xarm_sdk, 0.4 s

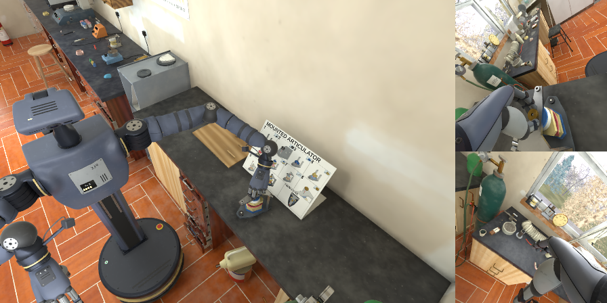R 471 -189 1169, 0 0 -100, 100 0 0, 96, tips 15 -12 123, 21 106 124, 4 106 125, -13 107 122, -28 104 102. L 470 531 981, 0 0 -100, -44 90 0, 17, tips 14 -32 124, 24 -64 125, 6 -64 125, -10 -43 56, -22 -42 51. Base. Camera 925 10 1973, -54 43 -73, 64 77 -1
right.set_servo_cartesian([471.4, -189.1, 1169.2, 179.9, 0.0, 90.0])
right.set_gripper_position(850)
right.move_thumb(14.9, -12.1, 123.1)
right.move_index(21.1, 105.7, 124.2)
right.move_middle(3.9, 106.3, 125.3)
right.move_ring(-12.5, 106.7, 121.6)
right.move_little(-28.1, 104.4, 102.2)
left.set_servo_cartesian([469.9, 531.3, 981.1, 180.0, 0.2, -153.9])
left.set_gripper_position(146)
left.move_thumb(14.4, -32.0, 123.7)
left.move_index(24.0, -63.5, 125.5)
left.move_middle(5.9, -63.5, 125.0)
left.move_ring(-10.1, -43.2, 56.0)
left.move_little(-22.0, -42.2, 50.6)
base.move(0.0, 0.0, 0.0)

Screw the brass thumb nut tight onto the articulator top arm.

right.set_servo_cartesian([472.8, -188.8, 1169.3, 180.0, 0.0, 90.0])
right.move_thumb(14.9, -12.0, 123.1)
left.set_servo_cartesian([472.2, 531.4, 977.6, 179.7, 0.1, -202.8])
left.set_gripper_position(12)
left.move_thumb(15.8, -57.7, 113.9)
left.move_index(21.4, -48.6, 120.4)
left.move_middle(5.8, -52.9, 120.7)
left.move_ring(-10.3, -42.6, 55.8)
left.move_little(-21.4, -41.7, 50.9)
